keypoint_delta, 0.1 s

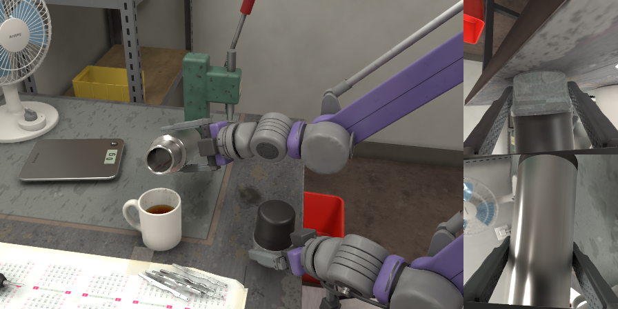R -111 530 804, -83 39 40, 21 88 -42, 73. L 97 627 623, -41 57 71, -87 0 -50, 74. Camera 1398, 2 56 83, 100 -3 0

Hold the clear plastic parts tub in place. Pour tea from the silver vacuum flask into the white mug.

R500508495502492498500483529 L500500500504500502496500498
